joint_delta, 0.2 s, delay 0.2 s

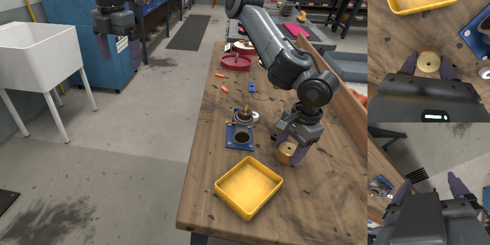R joints 21 -10 -40 84 21 -108 21, 461 48 249, 0 0 -100, 0 -100 0, 94. L joints 18 6 44 59 29 -74 64, 387 548 39, 0 -1 -100, -69 -72 1, 56. Torso joints 699. Base. Camera 898 453 483, -70 -33 -63, -43 90 1

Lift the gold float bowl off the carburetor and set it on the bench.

R500500500500500500500500 L511503517460483537505494 B500500500
